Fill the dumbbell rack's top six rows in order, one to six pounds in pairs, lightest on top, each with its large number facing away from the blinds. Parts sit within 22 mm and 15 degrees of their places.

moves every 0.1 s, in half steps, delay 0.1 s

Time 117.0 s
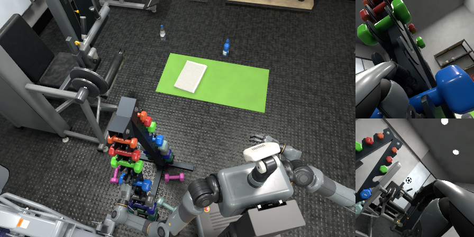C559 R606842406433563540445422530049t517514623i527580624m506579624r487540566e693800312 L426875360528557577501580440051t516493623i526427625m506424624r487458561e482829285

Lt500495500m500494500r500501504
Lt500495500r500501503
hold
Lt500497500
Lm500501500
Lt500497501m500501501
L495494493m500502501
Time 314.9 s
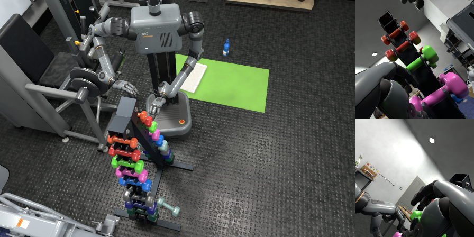C559 R425812475562563453551422464052t517512623i527581625m506581624r478644597e358781585 L455838451477562425513578561049t517486623i526421625m506421625r487460567e525817569

L593468520514498503500
L591468521512498502500
L591468521508500499500
L593468520506502498500e491478545
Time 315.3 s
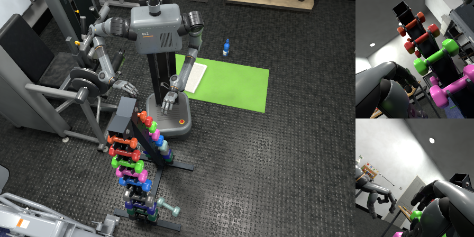C559 R425812475562563453551422464052t517512623i527581625m506581624r478644597e358781585 L477830456477570432511571570049t517486623i526421625m506421625r487460567e520811589

L591470521505504496500e528484530
L593470520504506494500e555484523
L588472518503508492500e563482517
L576474516501508491500e564482512
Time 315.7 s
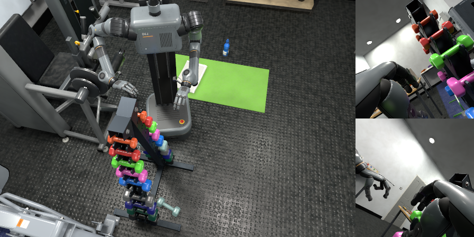C559 R425812475562563453551422464052t517512623i527581625m506581624r478644597e358781585 L497823460477573436517568571049t517486623i526421625m506421625r487460567e529807594

L558478515501506491500e554484510
L541484509501504493500e537486506
L521492504e519492503
L507498501e505496502
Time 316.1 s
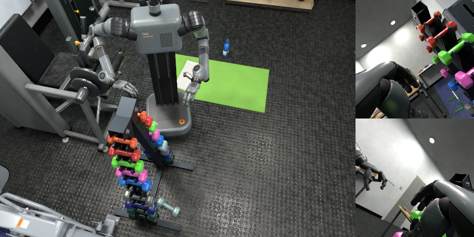C559 R425812475562563453551422464052t517512623i527581625m506581624r478644597e358781585 L508820463478575437524566571049t517486623i526421625m506421625r487460567e537804596

hold
hold
hold
B500500505
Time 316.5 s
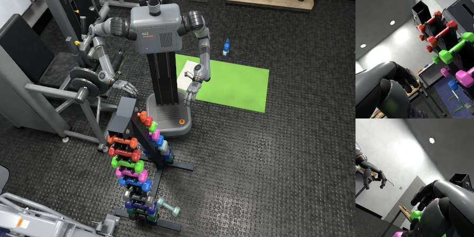C559 R425812475562563453551422464052t517512623i527581625m506581624r478644597e358781585 L509819463478575437524566571049t517486623i526421625m506421625r487460567e538804596

B501500514
B501500526
R502500499 L502500499 B501500536
B501500544
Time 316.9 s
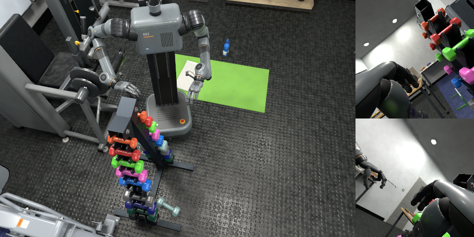C559 R431812472565563458554422467052t517512623i527581625m506581624r478644597e358781578 L515819466483575436519566573049t517486623i526421625m506421625r487460567e536804600

B502500552
R502500499 B503500559
L502500499 B503500566
B503500572
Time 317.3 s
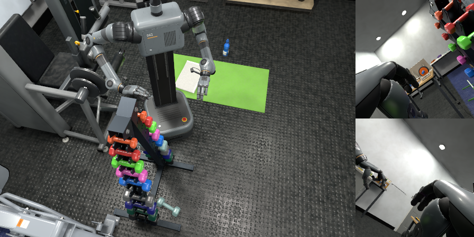C559 R448812467572563469558422477052t517512623i527581625m506581624r478644597e357781558 L532819475494575434506566575049t517486623i526421625m506421625r487460567e530804611

L501500502 B503500577
B503500580
B503500582
B503500583
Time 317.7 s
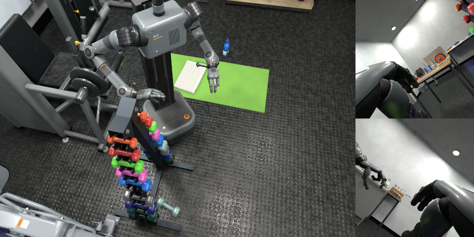C559 R472812465577563487562422491052t517512623i527581625m506581624r478644597e363781533 L552819493509575434489566574049t517486623i526421625m506421625r487460567e518804625

B503500583
B503500580
B503500577
B503500573
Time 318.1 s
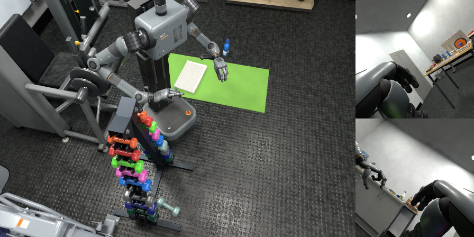C559 R496812469578563505563422506052t517512623i527581625m506581624r478644597e374781509 L567819515524575438472566569049t517486623i526421625m506421625r487460567e503804635

L500500500 B503500568
B502500560
B502500552
B502500544
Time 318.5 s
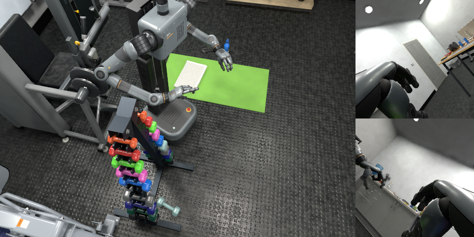C559 R512812475576563518561422516052t517512623i527581625m506581624r478644597e383781495 L574820532534575443460566564049t517486623i526421625m506421625r487460567e492804639

B502500535
L499500498 B501500525
R497500499 B500500515
L499500498 B501500506
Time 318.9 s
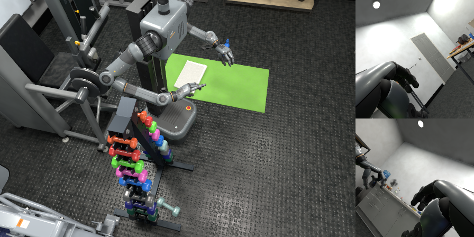C559 R521812480573563526559422522052t517512623i527581625m506581624r478644597e392781486 L577820543540575447454566559049t517486623i526421625m506421625r487460567e484804641

B505500503
B512500506
B521500512
L506502498 B529501518
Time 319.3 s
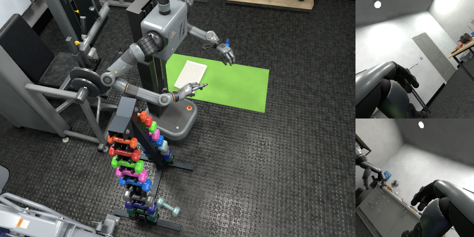C559 R525812479573563527558422523052t517512623i527581625m506581624r478644597e398781483 L581819542541575448454566558049t517486623i526421625m506421625r487460567e487804639

B537501523
B544501526
B550502528
B556502532
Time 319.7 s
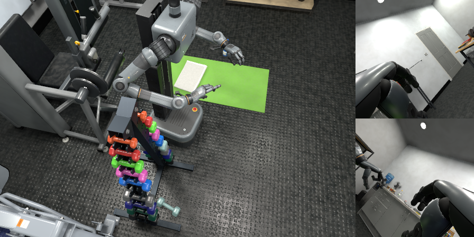C559 R545812476571563531557422527052t517512623i527581625m506581624r478644597e413781473 L596819542544575450450566556049t517486623i526421625m506421625r487460567e494804634

B561502534
L504502500 B565502534
R504500500 B568503538
B569503539
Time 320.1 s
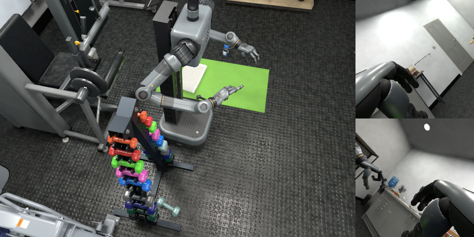C559 R578812473567563539554422533052t517512623i527581625m506581624r478644597e446781457 L622819545549575455444566550049t517486623i526421625m506421625r487460567e510804626

B571503540
B572503539
B571503539
B569503537
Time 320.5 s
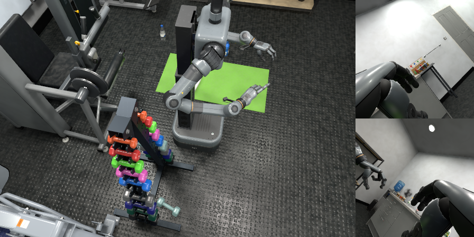C559 R621812475561563548548422540052t517512623i527581625m506581624r478644597e498781439 L655819552555575463438566542049t517486623i526421625m506421625r487460567e534804616

B565502535
B562502534
B558502532
B553502530
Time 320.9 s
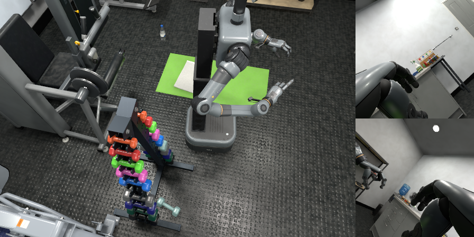C559 R654812480556563554544422545052t517512623i527581625m506581624r478644597e535781432 L679819561558575469434566535049t517486623i526421625m506421625r487460567e553804611

B547502525
B539501521
B532501517
R493498499 B524501513
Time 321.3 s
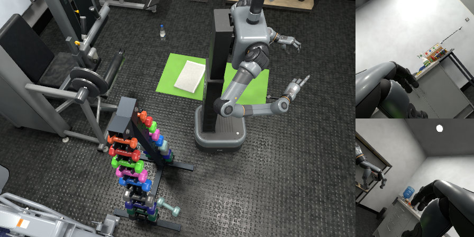C559 R674812485552563557541422548052t517512623i527581625m506581624r478644597e555781429 L694820567560575472431566531049t517486623i526421625m506421625r487460567e563804609

B516501509
L497498499 B507501503
B502501504
B500501510
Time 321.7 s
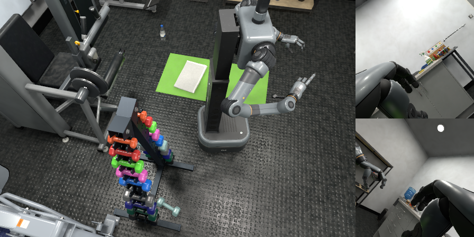C559 R680812487551563559540422548052t517512623i527581625m506581624r478644597e565781429 L699820569561575474431566529049t517486623i526421625m506421625r487460567e568804609

B499501519
B500501529
R503500503 B500501537
L501502502 B500501543
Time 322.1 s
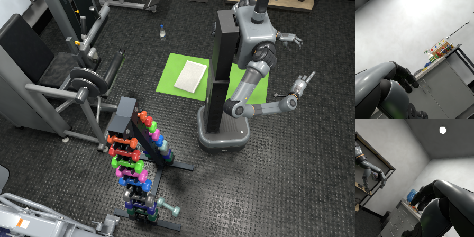C559 R683812493547563562536422551052t517512623i527581625m506581624r478644597e573781427 L695819577563575478429566524049t517486623i526421625m506421625r487460567e563804607

B500501548
B500501554
B500501560
L501500502 B500501565
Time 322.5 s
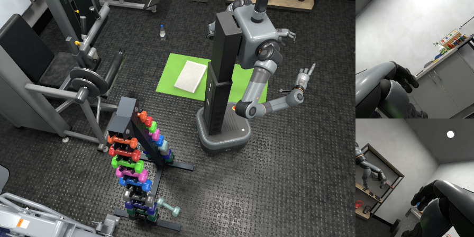C559 R687812506538563568529422556052t517512623i527581625m506581624r478644597e585781426 L688820590565575487426566514049t517486623i526421625m506421625r487460567e554804603

B499501571
B499501575
R498500501 L498498501 B499501579
B500501583
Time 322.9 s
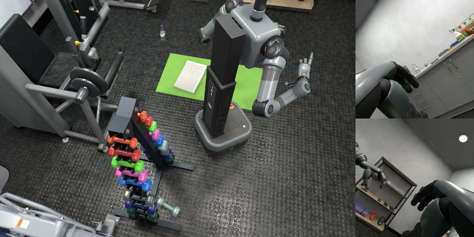C559 R691812530520563575515422561052t517512623i527581625m506581624r478644597e613781428 L671819612566575503425566496049t517486623i526421625m506421625r487460567e537804591

R501500502 B500501583
B499501583
B499501584
L497500499 B499501584
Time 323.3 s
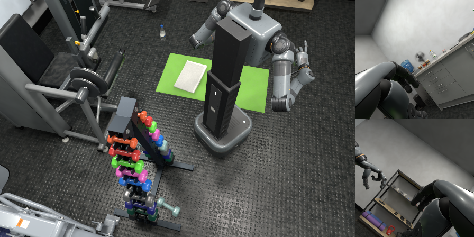C559 R689812552504563578501422563052t517512623i527581625m506581624r478644597e632781434 L652819628564575517428566480049t517486623i526421625m506421625r487460567e527804580

B499501583
B499501581
B499501577
B499501574
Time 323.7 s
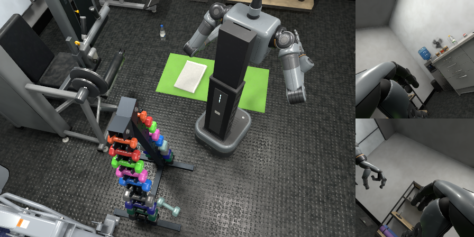C559 R680812578483563576484422561052t517512623i527581625m506581624r478644597e660781451 L623820641557575534436566461049t517486623i526421625m506421625r487460567e515804558

B499501569
B499501565
B499501558
L502500499 B499502552
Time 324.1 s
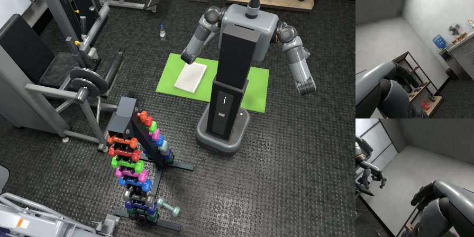C559 R670812592470563572474422557052t517512623i527581625m506581624r478644597e671781462 L604819645550575543444566451049t517486623i526421625m506421625r487460567e512804547

R501500497 B499502544
B499502537
B499502530
B499502522
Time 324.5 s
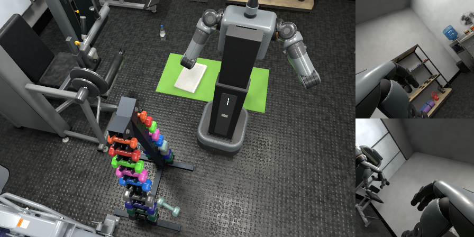C559 R661812602460563567466422553052t517512623i527581625m506581624r478644597e681781475 L589819645544575550451566443049t517486623i526421625m506421625r487460567e511804534

B499502514
R502500499 L503500501 B499502507
B497502505
B494502511
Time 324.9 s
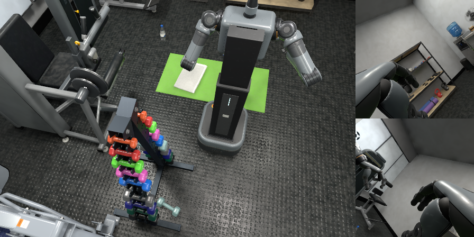C559 R660812604458563566465422552052t517512623i527581625m506581624r478644597e683781477 L586820645542575551453566442049t517486623i526421625m506421625r487460567e511804531

B491502522
R497498499 L497498497 B487501535
B483501545
B480500555
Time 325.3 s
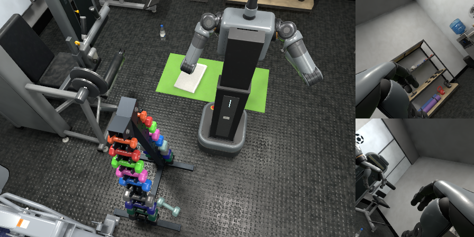C559 R653812604454563563461422550052t517512623i527581625m506581624r478644597e685781479 L576820639539575554457566439049t517486623i526421625m506421625r487460567e510804520

B477500564
L499500498 B474499572
B471499579
R497500499 B468498586
